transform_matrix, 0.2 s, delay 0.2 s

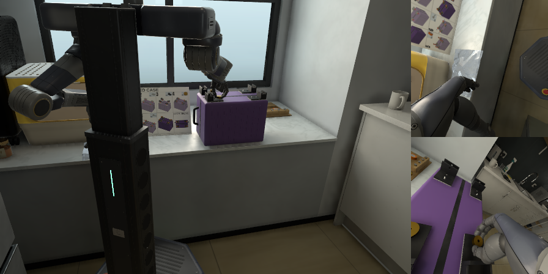R 645 -131 963, 0 -2 -100, 19 -98 2, 19, tips 14 29 124, 23 63 125, 6 65 125, -10 43 55, -22 42 51. L 127 306 812, -44 26 -86, -90 -4 44, 96, tips 15 12 123, 21 -106 124, 4 -106 125, -13 -107 122, -28 -104 102. Base. Camera -821 -504 1392, 87 26 -41, 30 -95 3
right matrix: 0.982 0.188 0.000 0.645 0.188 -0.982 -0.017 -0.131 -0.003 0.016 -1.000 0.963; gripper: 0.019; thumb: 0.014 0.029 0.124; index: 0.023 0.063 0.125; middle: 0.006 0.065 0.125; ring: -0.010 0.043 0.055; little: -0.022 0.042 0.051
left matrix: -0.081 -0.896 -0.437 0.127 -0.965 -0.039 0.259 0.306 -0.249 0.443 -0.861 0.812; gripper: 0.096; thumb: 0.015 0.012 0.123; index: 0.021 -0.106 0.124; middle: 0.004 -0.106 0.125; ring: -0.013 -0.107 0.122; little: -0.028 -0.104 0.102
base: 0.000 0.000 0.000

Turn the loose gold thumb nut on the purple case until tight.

right matrix: 0.946 0.324 0.000 0.648 0.324 -0.946 -0.009 -0.131 -0.003 0.008 -1.000 0.969; gripper: 0.027; thumb: 0.014 0.025 0.124; index: 0.024 0.066 0.125; middle: 0.006 0.069 0.126; little: -0.021 0.041 0.051
left matrix: -0.081 -0.895 -0.439 0.128 -0.965 -0.040 0.259 0.306 -0.249 0.444 -0.861 0.812
